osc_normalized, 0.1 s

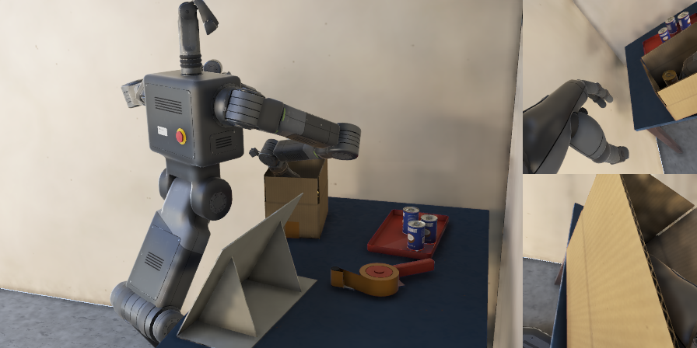R 353 -3 849, -6 6 -100, 100 8 -5, 45, tips 16 16 124, 24 77 125, 6 76 125, -10 43 56, -22 42 51. L 419 247 1113, 12 -12 -98, -69 70 -17, 75, tips 15 -2 124, 24 -92 125, 6 -91 125, -10 -40 66, -21 -39 59. Base. Camera -1048 -1508 1592, 62 72 -30, 75 -66 -4

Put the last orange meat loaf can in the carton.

[-0.002, 0.002, -0.003, 0.000, 0.000, 0.000, 0.35, 0.000, 0.000, 0.000, 0.000, 0.000, 0.000, 0.000, 0.000, 0.000, 0.000, 0.000, 0.000, 0.000, 0.000, 0.000, 0.000, 0.000, 0.000, 0.000, 0.000, 0.000, -0.56, 0.000, 0.000, 0.000, 0.000, 0.000, 0.000, 0.000, 0.000, 0.000, 0.000, 0.000, 0.000, 0.000, 0.000, 0.000, 0.000, 0.000, 0.000]
